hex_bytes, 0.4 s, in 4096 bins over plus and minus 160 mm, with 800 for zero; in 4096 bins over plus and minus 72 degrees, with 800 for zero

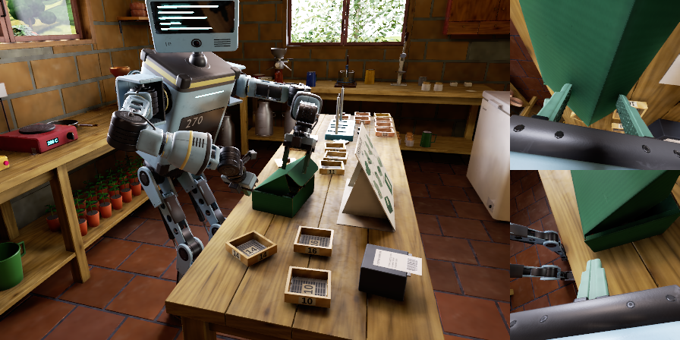R -35 547 1177, 25 78 58, 87 8 -48, 0. L 136 491 1259, -23 91 -35, 88 4 -48, 70. Base. Camera 1406, -1 37 93, 100 2 0

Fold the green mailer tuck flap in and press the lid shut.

91C5DFB047906D47BEFF38008008008008008005D8800800800
